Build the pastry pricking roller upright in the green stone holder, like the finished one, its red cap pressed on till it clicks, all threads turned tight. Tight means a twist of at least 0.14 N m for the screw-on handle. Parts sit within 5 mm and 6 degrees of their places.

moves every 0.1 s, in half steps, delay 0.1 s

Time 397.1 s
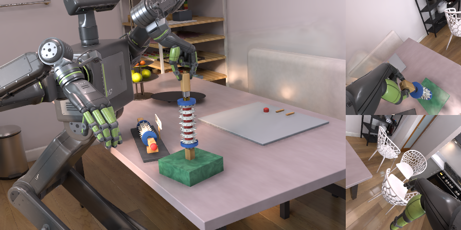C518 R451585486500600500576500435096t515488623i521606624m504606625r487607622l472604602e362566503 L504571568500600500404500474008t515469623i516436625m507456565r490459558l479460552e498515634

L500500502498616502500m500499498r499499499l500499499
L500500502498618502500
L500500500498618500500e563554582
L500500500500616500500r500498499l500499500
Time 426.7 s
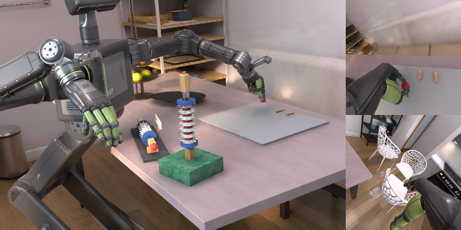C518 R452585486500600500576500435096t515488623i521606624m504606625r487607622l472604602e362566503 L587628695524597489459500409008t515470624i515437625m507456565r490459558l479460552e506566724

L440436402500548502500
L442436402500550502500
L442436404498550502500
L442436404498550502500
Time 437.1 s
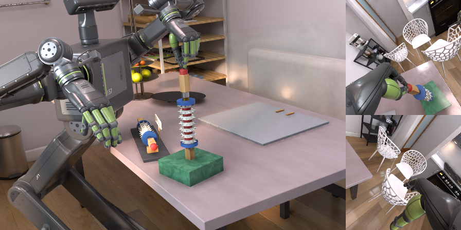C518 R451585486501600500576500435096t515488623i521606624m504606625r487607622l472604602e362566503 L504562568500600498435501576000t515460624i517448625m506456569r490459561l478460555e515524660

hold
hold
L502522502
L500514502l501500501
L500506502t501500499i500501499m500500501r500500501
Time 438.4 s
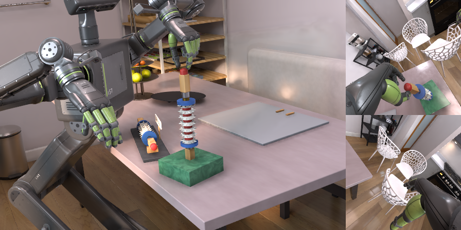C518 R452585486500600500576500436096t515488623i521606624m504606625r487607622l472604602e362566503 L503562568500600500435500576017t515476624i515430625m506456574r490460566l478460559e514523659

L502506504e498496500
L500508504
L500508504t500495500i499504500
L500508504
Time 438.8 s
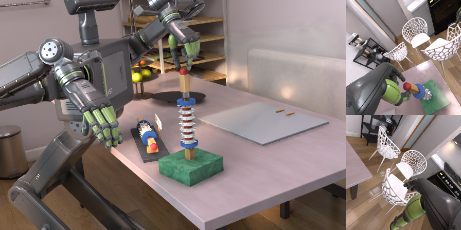C518 R451585486500600500576500435096t515488623i521606624m504606625r487607622l472604602e362566503 L503564568500600500435500576016t515475624i515432625m506456574r490460566l479461560e515523660

Li500504500
L500500502t500496500i500505500
Lt500496500
L500500502t500499500i500499500
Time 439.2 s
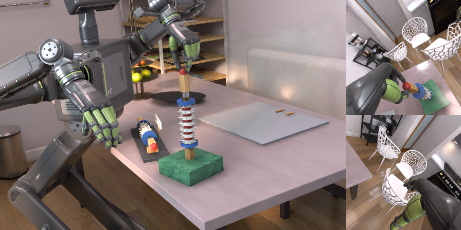C518 R452585486500600500576500436096t515488623i521606624m504606625r487607622l472604602e362566503 L503564568500600500435500576009t515470624i515435626m506456574r490460566l479461560e515523660

Lt501496499i501505499m500500499
Lt501491497i502511497m500500497r500500497l500500498
Lt501487496i502515495
Lm500500497r500500497l501500497
Lt501486496m500500497r500500497
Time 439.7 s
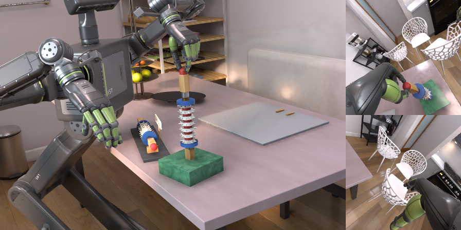C518 R452585486500600500576500435096t515488623i521606624m504606625r487607622l472604602e362566503 L503564568500600500435500576007t515469624i515438625m506456571r490460563l479461557e515523660

Li502513496m500500497r500500497l501499497
L502498502m500500497r500500497
hold
L500496502m500500497r500500497l500500498
hold
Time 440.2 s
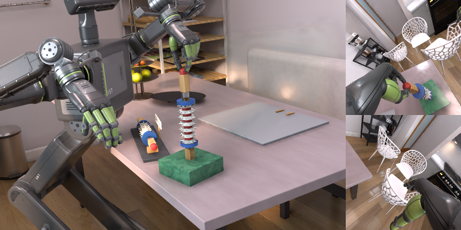C518 R452585486500600500576500435096t515488623i521606624m504606625r487607622l472604602e362566503 L504564568500600500435500576007t515469624i515437625m506456568r491460560l479460554e515523660

L500496502m500500497r499499498l500500498
hold
Lm500499498l500499499
Lm500499498r500499499l500499499
Lt501490497i502510497
Lt500496499i500503499m500501500
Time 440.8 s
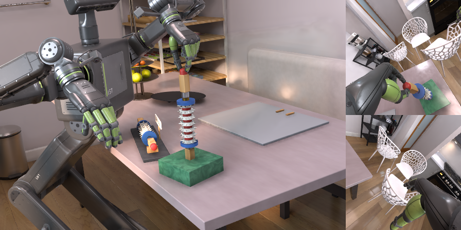C518 R452585486500600500576500435096t515488623i521606624m504606625r487607622l472604602e362566503 L503564568500600500435500576008t515469624i515437625m506455563r490459557l478459552e515523660

L500498502t500501500i500499500m500501501r500501501l500501501
Lt500503500i500497500
Lt500505500i500496500m500500501
L500494504t500509500i500491500m500500502r500500503l500500502
L500488504i500494500m500501507r500501504l500500503
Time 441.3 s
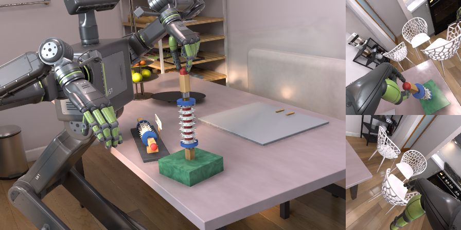C518 R452585486500600500576500436096t515488623i521606624m504606625r487607622l472604602e362566503 L503564568500600500435500576014t515473624i515433625m506456564r490460558l478460553e515523660

L502472504i500496500m500501507r500500506
L499460508m500500506r500499504
L490460533m500499504r500499503l500500502
L480470561500494500500r500500502
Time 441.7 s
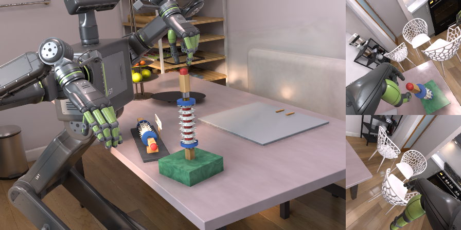C518 R452585486500600500576500436096t515488623i521606624m504606625r487607622l472604602e362566503 L503558569500600500435500576022t515479624i515427625m506457572r490460564l478460555e514522660

L473486582500476500500m500500502r500500502
L468502592502460500500t500506500i500494500l501500502e471466552
L468508594502452500500t500518500i500482500
L468510592502450500500t500529500i500471500
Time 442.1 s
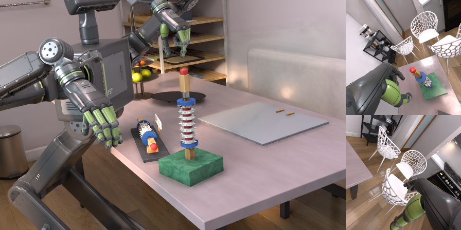C518 R452585486500600500576500436096t515488623i521606624m504606625r487607622l472604602e362566503 L497556587500600500421500562028t515483624i515424625m506457574r490460566l478460558e510517671

L470510586502452500500t500526498i500475498l500501501
L475510577502458500500t500516498
L482506561502468500500
L487504543502478502500i500496499
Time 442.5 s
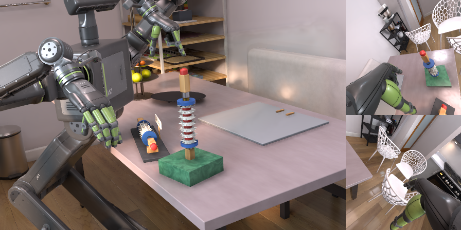C518 R451585486500600500576500436096t515488623i521606624m504606625r487607622l472604602e362566503 L491558605501600500405501531070t515512623i515399625m506457574r490460566l478461559e503511682

L492502526
L497502512
L502500506500500500500
hold
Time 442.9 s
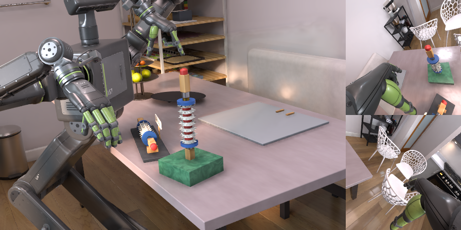C518 R451585486500600500576500436096t515488623i521606624m504606625r487607622l472604602e362566503 L490559608500600500404500527072t515513623i515394624m506457574r490460566l478461559e502510684

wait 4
L502500500
hold
hold
hold
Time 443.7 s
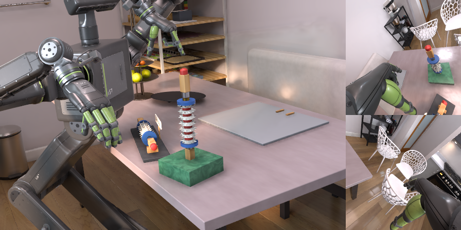C518 R451585486500600500576500435096t515488623i521606624m504606625r487607622l472604602e362566503 L490559608500600500404500527072t515512623i515394624m506457574r490460566l478461559e502510683

hold
hold
hold
hold
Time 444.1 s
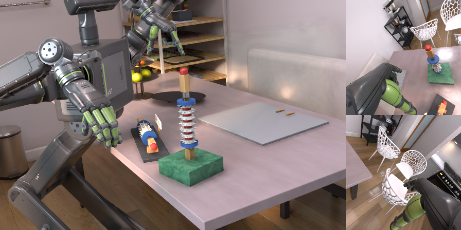C518 R451585486500600500576500435096t515488623i521606624m504606625r487607622l472604602e362566503 L490559608500600500404500527072t515512623i515394624m506457574r490460566l478461559e502510683

hold
hold
hold
hold
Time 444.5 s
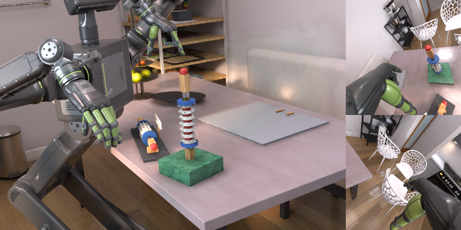C518 R451585486500600500576500435096t515488623i521606624m504606625r487607622l472604602e362566503 L490559608500600500404500527072t515512623i515394624m506457574r490460566l478461559e502510683

done
